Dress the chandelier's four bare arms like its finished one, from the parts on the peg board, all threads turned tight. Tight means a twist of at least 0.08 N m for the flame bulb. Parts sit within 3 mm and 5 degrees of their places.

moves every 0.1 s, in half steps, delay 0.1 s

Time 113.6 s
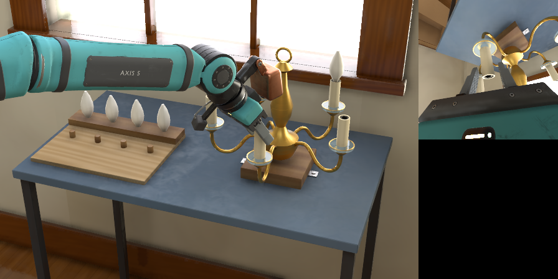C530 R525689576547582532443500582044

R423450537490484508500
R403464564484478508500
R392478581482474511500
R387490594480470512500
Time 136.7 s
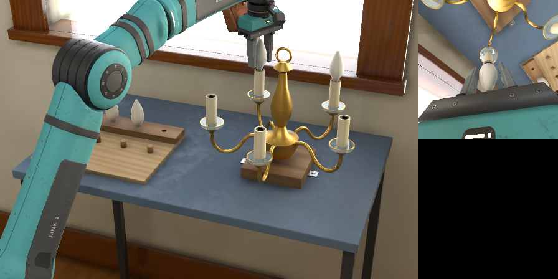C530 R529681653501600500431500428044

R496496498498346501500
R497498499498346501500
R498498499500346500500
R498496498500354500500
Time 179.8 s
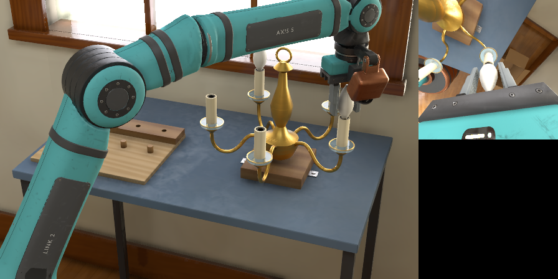C530 R571682587499600500592500539044

R498496499501354498500
R497496500501354498500
R497496500502354499500
R496496497501354497500
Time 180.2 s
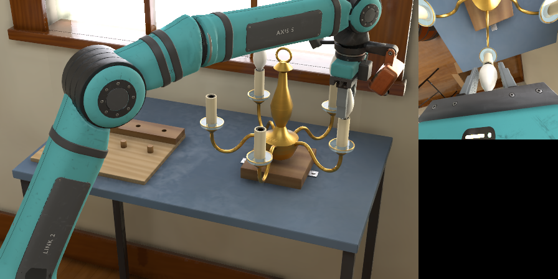C530 R571682587500600501537500593044

R497496497499354498500
R498496498500354498500
R498498500500354500500
R498498499500354500500
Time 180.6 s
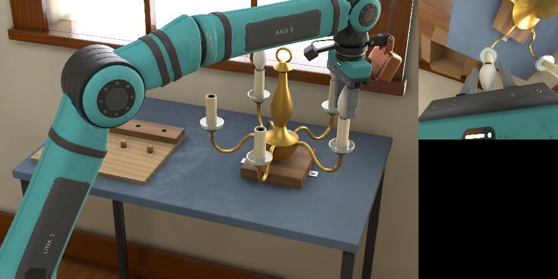C530 R571682587500600500461500592044

R496498498500354500500
R497496497501354498500
R496496498502354499500
R497496499502354499500
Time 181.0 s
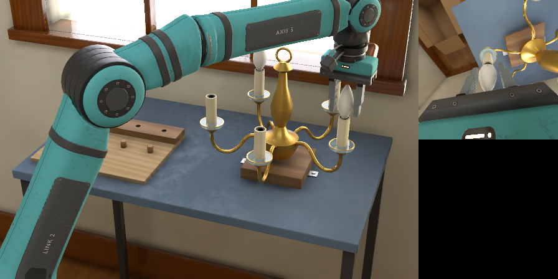C530 R571682587500600500407500538044

R498496499500354500500
R498496500500354500500
R498496498500360500500
R498496499500398500500
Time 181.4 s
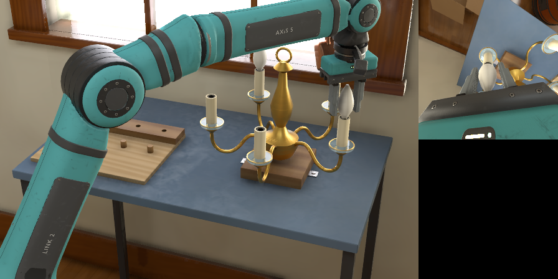C530 R571682587500600500408500461044

R498496499500440500500
hold
R498498499500492500486
hold
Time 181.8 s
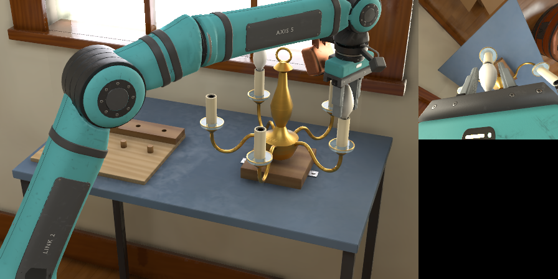C530 R571682587500600500427500432044

hold
hold
R497496497500508500500
R497498497500542500500
R497498497500582500500
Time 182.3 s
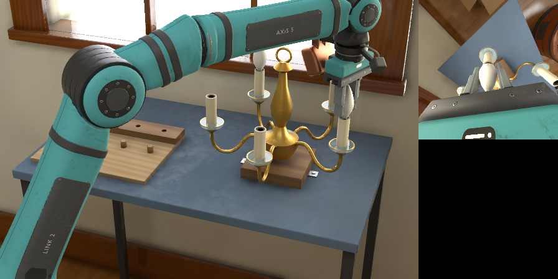C530 R571682587500600501426500432034

R497498497500616500500
R497498498500632500500
R496498498500638500500
R497498497500640500500
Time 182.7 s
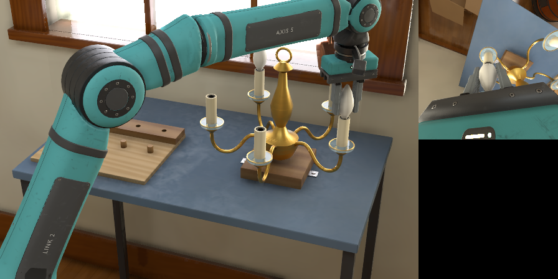C530 R571682587500600501401500483034

R496498498500640502500
R496498498500640502500
R495498497501640502500
R496498497501640502500
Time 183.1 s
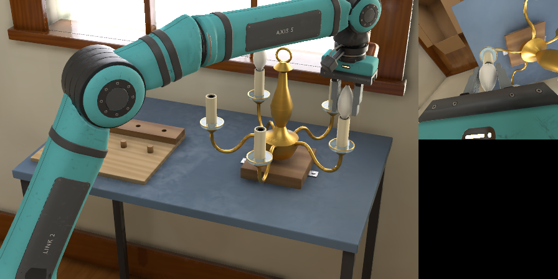C530 R571682587500600500416500555034

R496498498501640502500
R496498499502640501500
R495498497500640500500
R494498498499638502500
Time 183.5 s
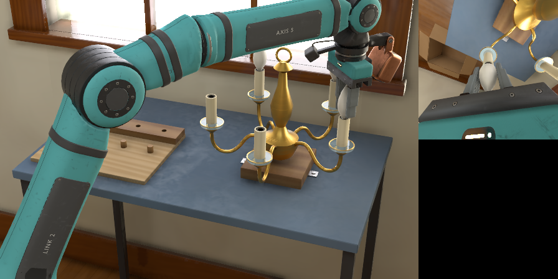C530 R571682587500600500475500597034

R494498499500632502500
R494498498500624502500
R496498499500618500500
R496498500500608500500
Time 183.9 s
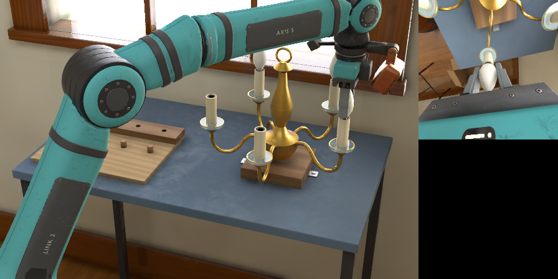C530 R571682587500600500543500590034

R496498500500580500500
R494498499500548500500
hold
hold
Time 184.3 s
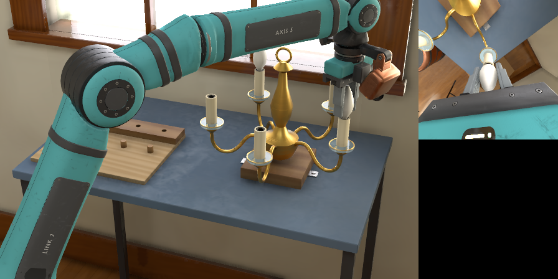C530 R571682587500600500576500566034

hold
hold
R498496499500500500500
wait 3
R497496497500500500517
hold
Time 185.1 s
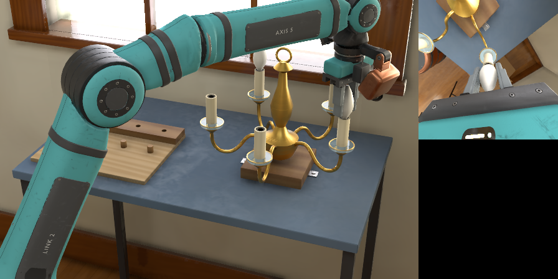C530 R571682587500600500577500564034

hold
hold
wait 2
R498480499500502500500
R498460499
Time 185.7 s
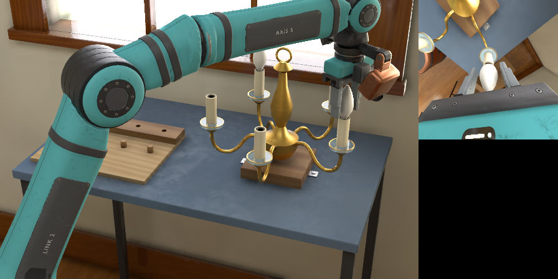C530 R571682587500600500577500564051

R500432497
R497416497
R497404497500498500500
R491404498500496500500
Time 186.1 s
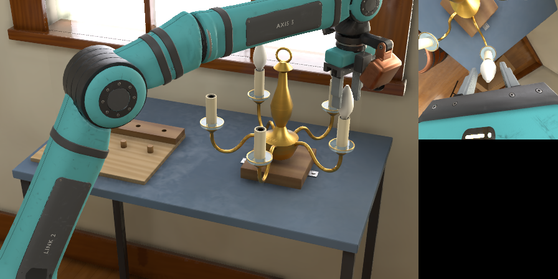C530 R571676587500600500577500564051

R470410501500492500500
R444418505500486500500
R409432512500480500500
R382444516500474500500
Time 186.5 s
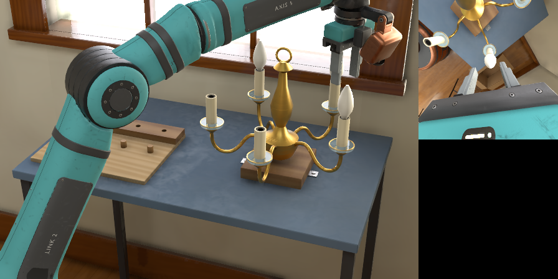C530 R569662587500600500576500565051

R364460523500470500500
R357474530500466500500
R356486535500466500500
R355494538500464500500
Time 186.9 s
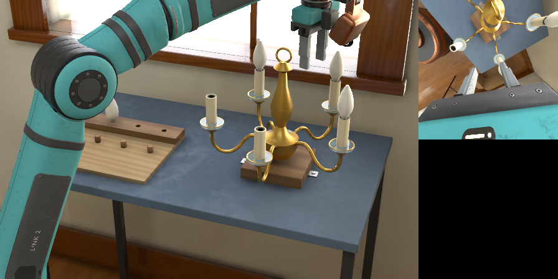C530 R552654590500600500566500575051

R354500543501464502500
R356506545501462502500
R359512549501460502500
R361516554502460499500
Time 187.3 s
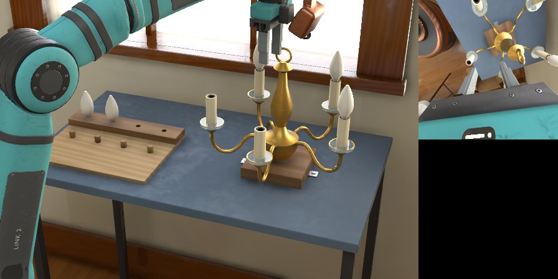C530 R527654597500600500548500588051

R361520558502460499500
R363524561502460499500
R368528564500458500500
R369532565500458500500
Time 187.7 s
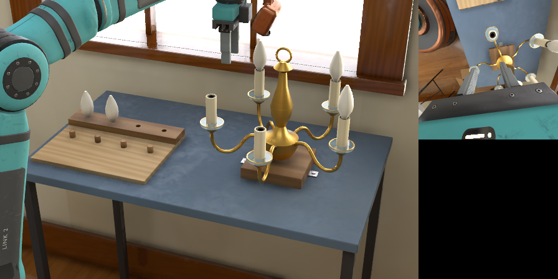C530 R506657606500600500528500596051

R372534569500458502500
R374538570500458502500
R378540574500458502500
R378544575502458500500
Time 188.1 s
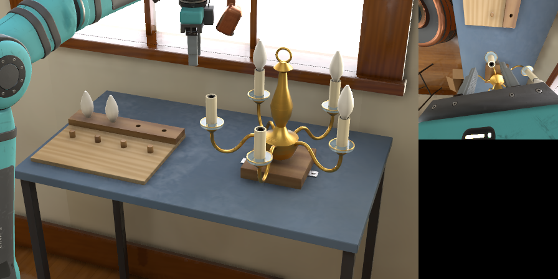C530 R487663617500600500506500600051

R382546578502460500500
R383550579502460500500
R388552582502462500500
R391556583500462500500
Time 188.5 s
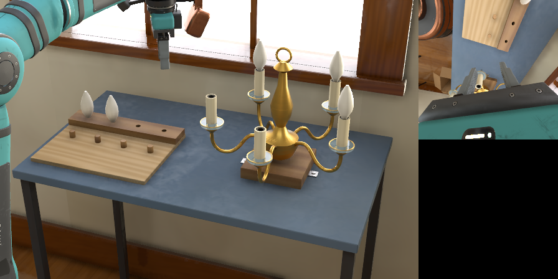C530 R470669627500600500486500599051

R395560585500462500500
R399564588499462502500
R403568590501464503500
R407570590501466503500
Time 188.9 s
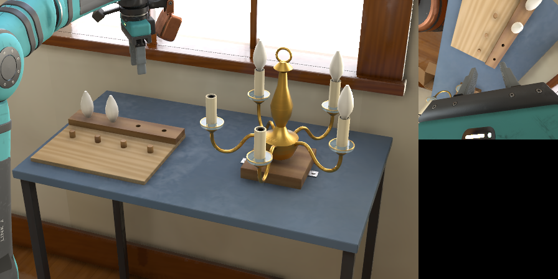C530 R452679642501600500463501593051

R411576589502468501500
R418578586502470501500
R433578574502474501500
R451572557502480501500
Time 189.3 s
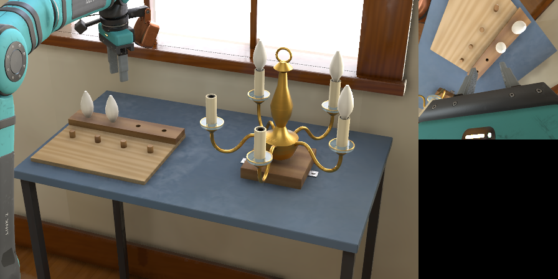C530 R439690655500600500449500586051

R471562536502486501500
R484548516
R494530505
R498514499
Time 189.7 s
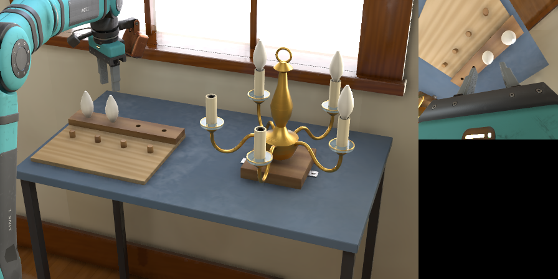C530 R431702664500600500439500580051

hold
hold
hold
hold
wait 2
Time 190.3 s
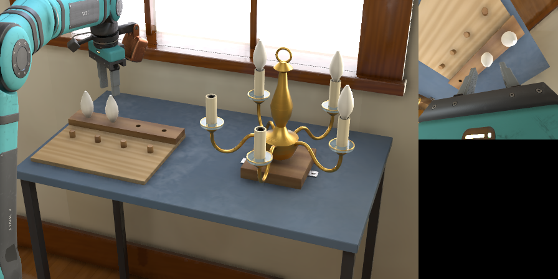C530 R431704664500600500439499579051

hold
R502498497
hold
hold
R501498498
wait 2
R500514497
R500530497
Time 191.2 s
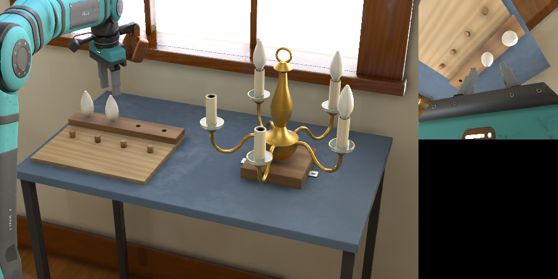C530 R431704664500600500439499579051

R500556497
R500572497
R500578497
R500572497
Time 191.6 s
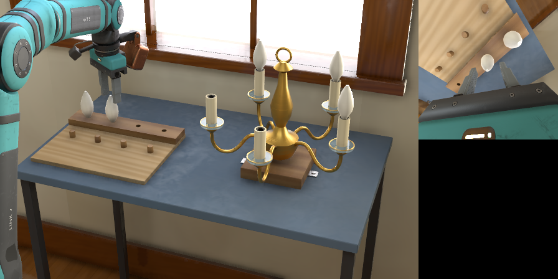C530 R431711664500600500439499579051

R500560497
R500544497
R500526497
R501512498
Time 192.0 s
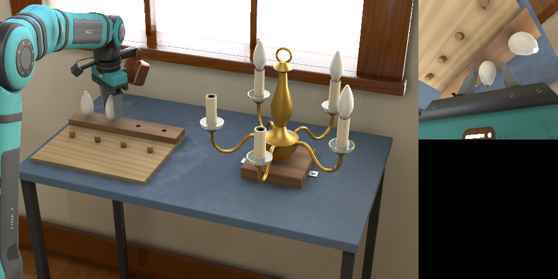C530 R431721664500600500439499579051

hold
R501500498498500499480
hold
hold
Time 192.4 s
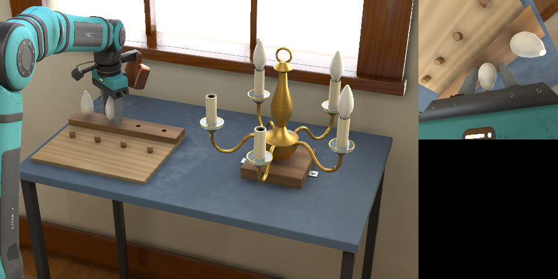C530 R431724664500600500439500579038

hold
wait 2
R500478497
R500458497
R502436497502498501500
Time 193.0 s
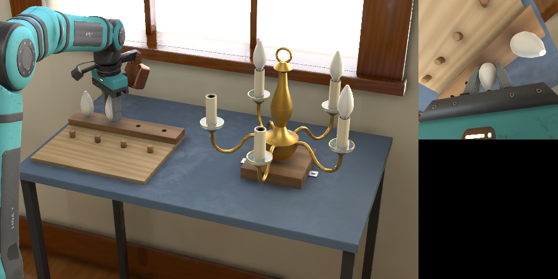C530 R431723664500600500439500579034

R508422493502492501500
R525416481500480500500
R542414466500466500500
R558418455500456500500
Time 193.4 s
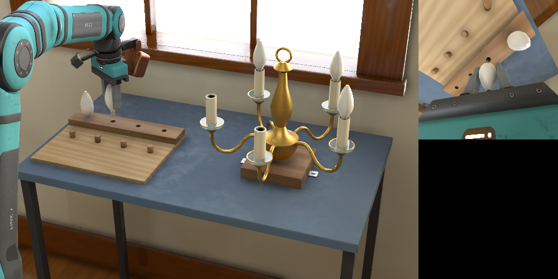C530 R432713663500600500436500577034

R565424449500452500500
R570434449500450500500
R569440449500450500500
R569444449502448499500
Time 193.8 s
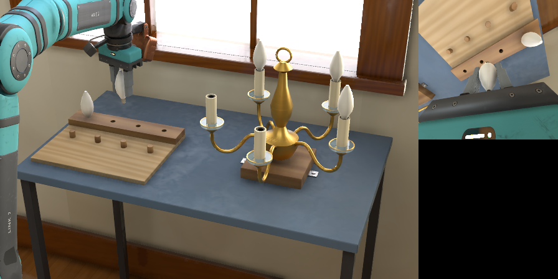C530 R442701656500600500420500560034

R566448448499448498500
R565450448499448498500
R565452450499450498500
R565454450500450500500
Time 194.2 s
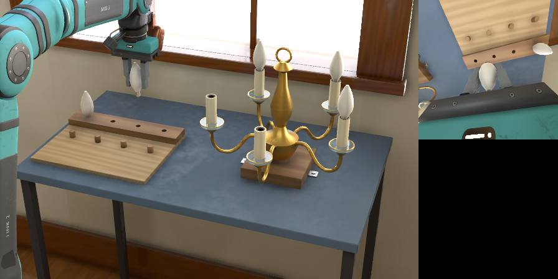C530 R452693649500600500406500535034

R565456451500450500500
R565458450500450500500
R565458449500450500500
R566458448500448498500
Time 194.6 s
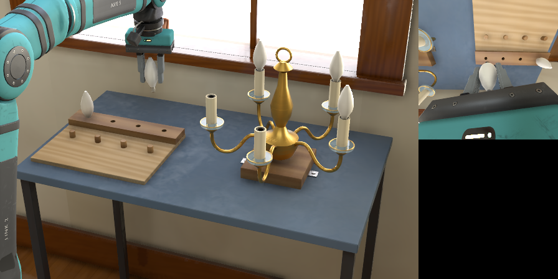C530 R463687641500600500400500509034

R567460449500448498500
R569460447500448498500
R571462446500450500500
R574462445500450500500
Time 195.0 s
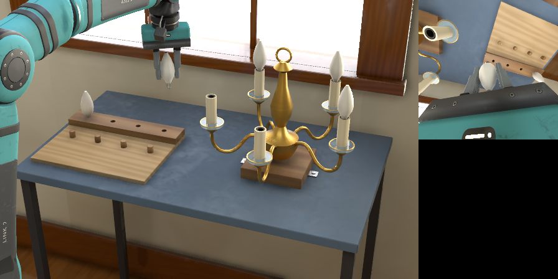C530 R473681634500600500402500481034

R576462442500450500500
R580464439500450500500
R583466437498450499500
R580476439498456499500
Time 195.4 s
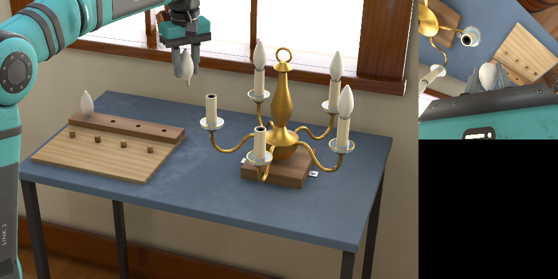C530 R485675625500600501411500455034

R568488447499462497500
R547506462499474497500
R524518478
R508516491500494500500
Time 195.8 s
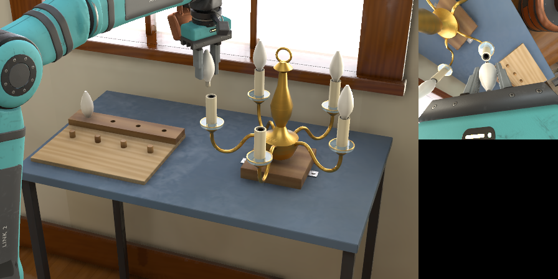C530 R496673617500600500421500438034

R500510497500498500500
hold
hold
hold
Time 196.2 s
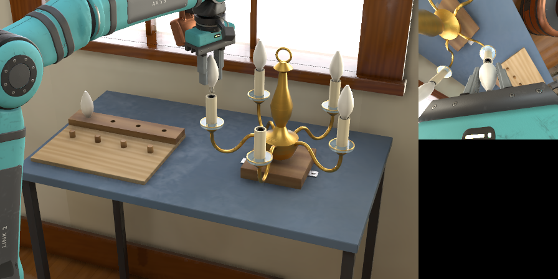C530 R498675616500600500424500435034

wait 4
R496496499
hold
hold
R497500500499500502500
R496502502496500505500
R496506502
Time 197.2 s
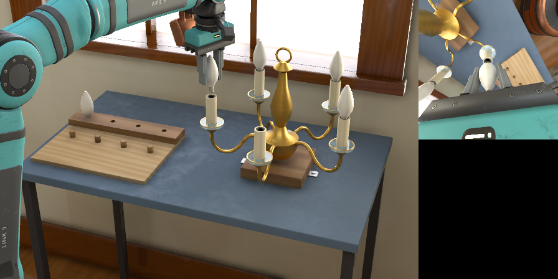C530 R498675616500600500424500435034

R496510502496500505500
R497512500
R498514499
R498514499
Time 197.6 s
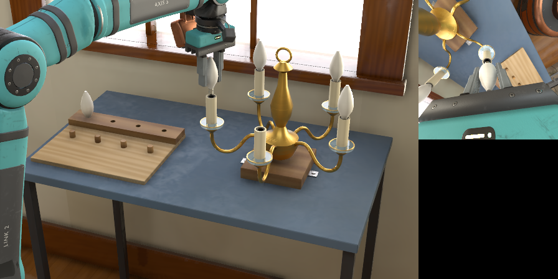C530 R497677616497600498424497435034

R497514497
R497514497
R497514497
hold
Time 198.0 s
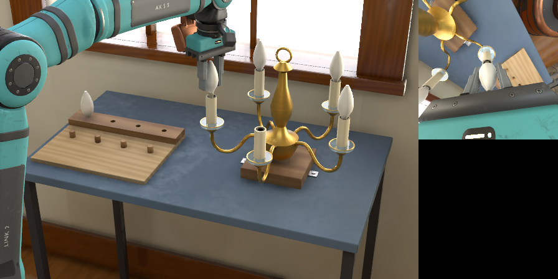C530 R497680616497600498424497435034

R498496499
R496496499
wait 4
R497496500500544500500
R497498500500588500500
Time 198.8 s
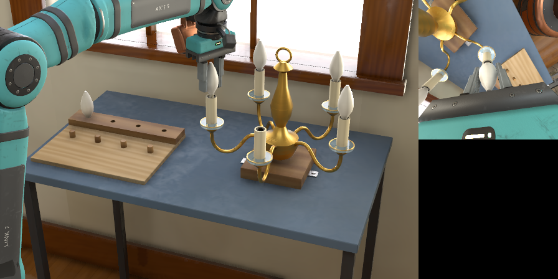C530 R498680616497600498424497435034

R499498502500626500500
R499498502500640500500
R500498500500644500500
R498498500500642500500
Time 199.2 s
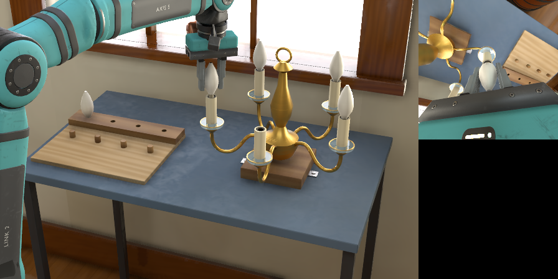C530 R498680616497600499402497481034

R498498500500618500500
R498498500500590500500
R497496499500566500500
R497496499500554500500
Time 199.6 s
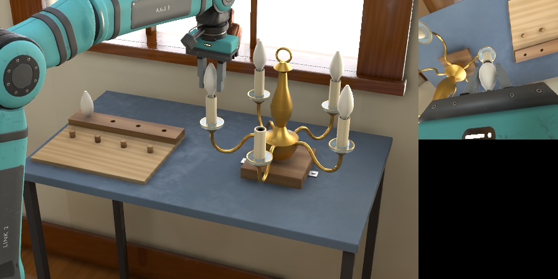C530 R498680616497600502411497546034

R497496499500550500500
R497496500500554500500
R497498500500578500500
R499498499500606500500
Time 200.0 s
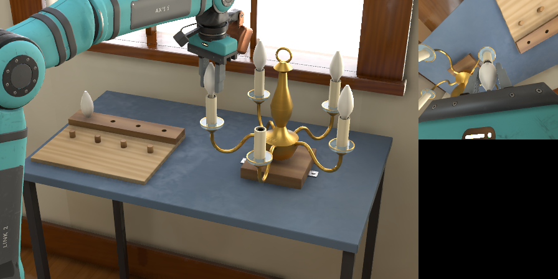C530 R498680616498600502426497567034

R498498499500630500500
R497498498500642500500
R497498497500646500500
R496498497500646500500
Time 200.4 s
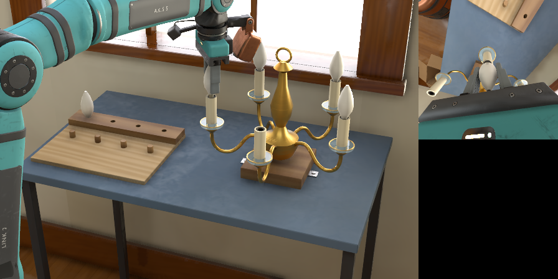C530 R499680616499600503480497598034

R496498498500646500500
R495498497500646500500
R495498498500646500500
R496498498500646500500
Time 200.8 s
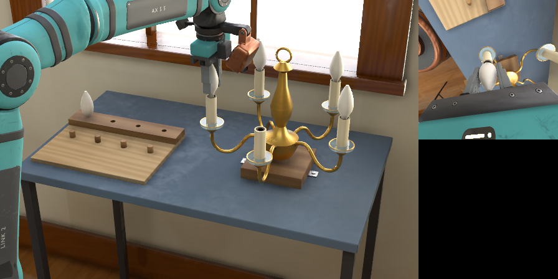C530 R499681616502600503546497589034

R494498497500648500500
R494498498500648500500
R494498499500648500500
R494498499500640500500
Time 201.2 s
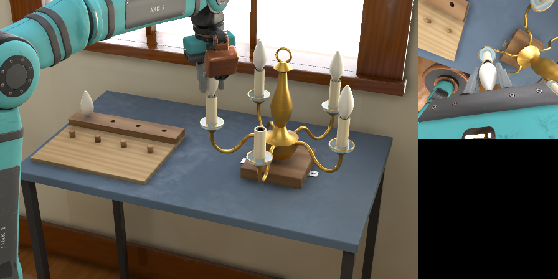C530 R498681615503600500598497521034

R494498500500602500500
R496498501500560500500
hold
hold
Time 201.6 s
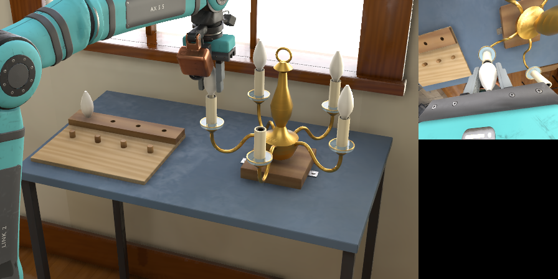C530 R498681615503600498593497463034

hold
hold
R497496499502500499510
hold
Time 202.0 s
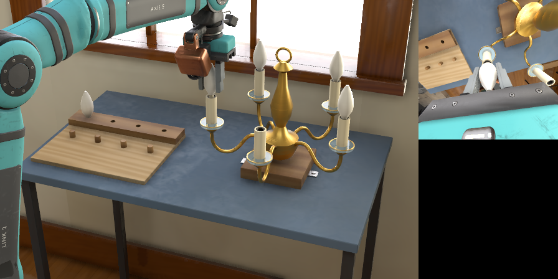C530 R498681615503600498590497457034

hold
hold
R497498499500492500500
R496498500499458503500
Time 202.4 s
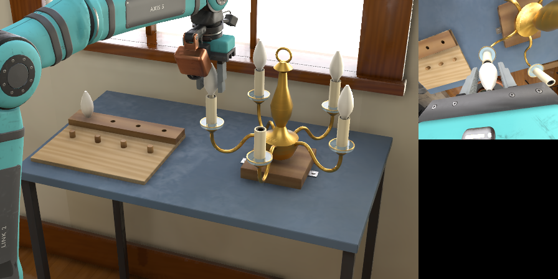C530 R498681615503600499590497457044

R496498502501416506500
R496496502500380506500
R498496501501362504500
R498498500500358502500
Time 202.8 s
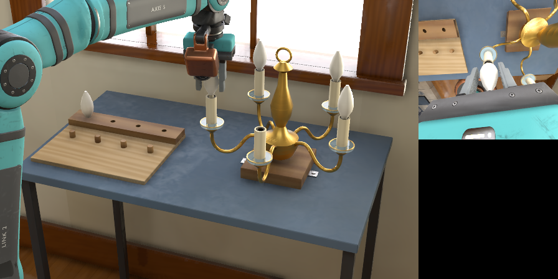C530 R498681615501600499598498480044

R498498500500356500500
R498498499500356500500
R498498499500356500500
R498496499500356500500
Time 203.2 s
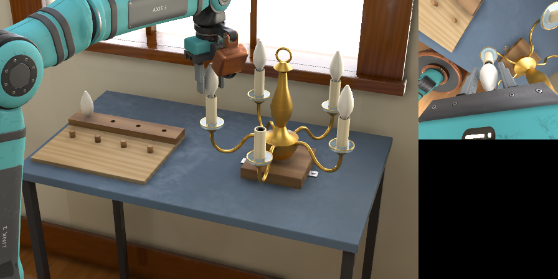C530 R498681616500600500579500561044

R499496498500356500500
R497496499500356500500
R497498499500356500500
R498498498500354500500
